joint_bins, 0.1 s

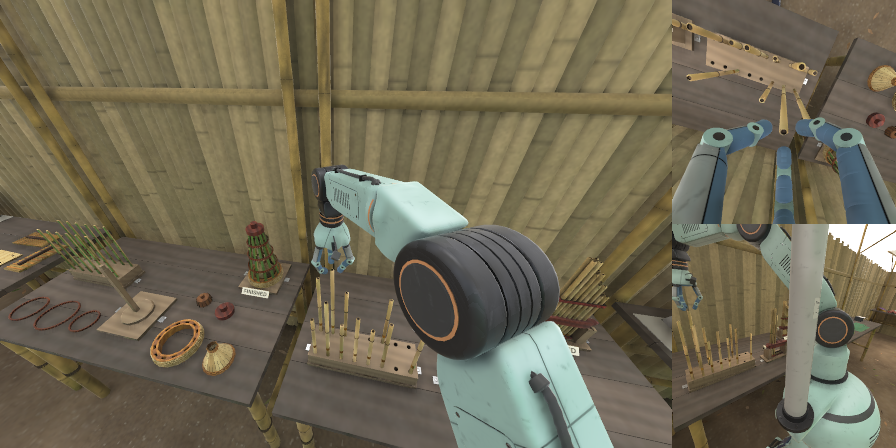R joints -33 36 62 -3 78 -44, 509 325 403, 0 0 -100, 21 98 0, 32, tips 0 -24 147, 21 12 146, -20 12 147. Torso joints 303. Base. Head 11 34. Camera 57 227 854, 82 16 -56, 19 -98 0

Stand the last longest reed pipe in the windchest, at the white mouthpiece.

128 128 129 128 127 128 53 128 130 128 126 127 128 130 127 128 128 128 128 128 128 128
